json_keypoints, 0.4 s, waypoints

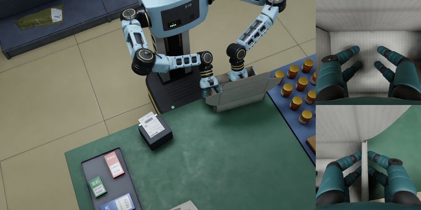R 520 -26 823, 76 -13 -64, -16 -99 1, 3, tips 19 -16 129, 19 4 129, -19 4 129, -19 -15 130. L 507 123 805, 42 -7 -91, -16 -99 0, 34, tips 18 25 131, 19 -25 131, -19 -21 130, -19 21 130. Base. Camera 1303 -438 2368, -50 9 -86, 37 92 -12
{"right": {"points": [429.2, -10.6, 899.9, 521.9, -14.9, 822.9, 518.2, -38.0, 823.3], "thumb": [18.5, -15.9, 128.5], "index": [18.6, 3.7, 129.1], "middle": [-18.6, 4.1, 128.6], "ring": [-18.6, -15.4, 129.6]}, "left": {"points": [457.1, 130.7, 914.0, 503.1, 96.0, 805.3, 511.5, 149.3, 805.3], "thumb": [18.4, 25.2, 130.7], "index": [18.6, -24.9, 130.6], "middle": [-18.6, -20.8, 130.2], "ring": [-18.6, 21.2, 130.2]}, "base": [0.0, 0.0, 0.000]}

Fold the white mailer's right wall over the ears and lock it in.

{"right": {"points": [429.6, -8.7, 883.5, 522.1, -14.5, 806.6, 518.9, -34.3, 806.9], "thumb": [18.6, -6.0, 124.6], "index": [18.6, -17.3, 116.1], "middle": [-18.6, -15.9, 116.6], "ring": [-18.6, 5.6, 119.6]}, "left": {"points": [457.3, 130.6, 900.6, 503.7, 95.9, 792.0, 512.2, 149.9, 792.1], "thumb": [18.4, 26.2, 130.7], "index": [18.6, -26.0, 130.5], "middle": [-18.6, -42.1, 133.3], "ring": [-18.6, 48.2, 133.3]}}
